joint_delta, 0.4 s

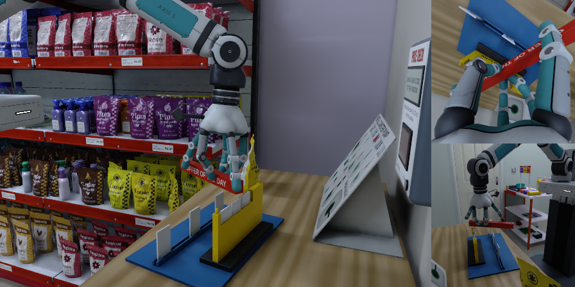R joints -6 54 68 -4 63 -40, 710 53 162, -8 -7 -99, 67 74 -11, 17, tips 0 -17 146, 90 -29 145, 9 14 146, -9 13 146, -100 -33 140. Torso joints 727. Base. Camera 844 -617 380, -20 96 -22, 98 21 0

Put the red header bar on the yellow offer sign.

R540545397544568865485t500519489i500499500m495485491r505484491l500500501
